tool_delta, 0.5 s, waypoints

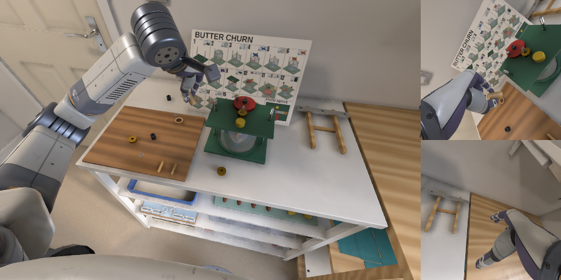R 503 300 308, 0 100 0, 63 0 78, 96, tips 15 -13 123, 24 106 124, 6 106 125, -10 40 66, -21 39 60. L -59 322 427, -20 98 10, -50 -1 -87, 5, tips 15 -34 124, 15 -62 126, 6 -45 63, -10 -43 56, -22 -42 51. Base. Head 12 51. Camera 531, 0 77 64, 100 0 0

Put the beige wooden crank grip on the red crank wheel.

R500500500500500500500t500501500i500499500m500500500r500500499l500500500 L580400464500446500495t502485494i503516494m500500501r500500500l500500500 B500500500
